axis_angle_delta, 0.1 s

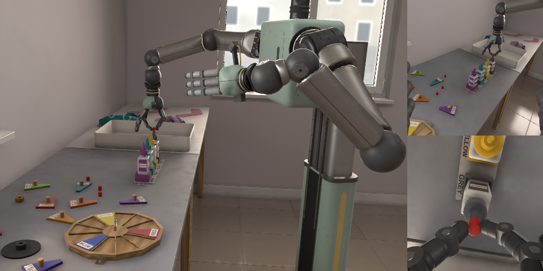R 481 -545 172, -4 -1 -100, 100 1 -4, 9, tips 0 -15 144, 23 79 145, 0 11 146, -23 77 145. L 378 224 463, 33 -93 -16, -94 -34 4, 126, tips 0 76 145, 23 -74 147, 0 -74 147, -23 -74 147. Base. Camera 630 1355 585, -19 -95 -23, -98 19 4

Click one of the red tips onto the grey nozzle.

right position: 0.0 0.0 -0.1; gripper: 0.9; thumb: 0.0 -0.1 0.0; index: 0.0 0.0 0.0; middle: 0.0 -0.1 -0.2; ring: 0.0 0.0 0.0
left position: 0.0 0.0 0.0; rotation: -0.66 -0.75 0.09 0.1
base: 0.0 0.0 0.0
